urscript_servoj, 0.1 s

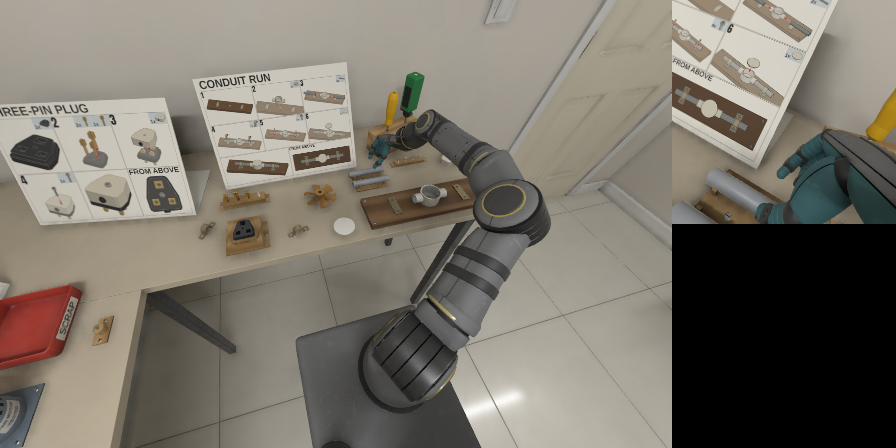R joints -115 -57 -116 74 -18 44 -10, 598 -144 57, 0 43 -90, 100 -2 0, 19, tips 13 17 104, 13 61 106, 5 36 62. Torso joints 464. Base. Head -16 53. Camera 12 138 578, 58 -16 -80, -27 -96 0
servoj([-2.0098, -0.9935, -2.0319, 1.2938, -0.3157, 0.7595, -0.1757])
rq_move(196)
set_thumb([0.013, 0.017, 0.104])
set_index([0.013, 0.061, 0.106])
set_middle([0.005, 0.036, 0.062])
set_torso([0.464])
set_base([0.000, 0.000, 0.0000])
set_head([-0.2718, 0.9234])

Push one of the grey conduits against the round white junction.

servoj([-2.0122, -0.9947, -2.0344, 1.2978, -0.3097, 0.7517, -0.1736])
rq_move(198)
set_thumb([0.013, 0.018, 0.105])
set_head([-0.2744, 0.9225])
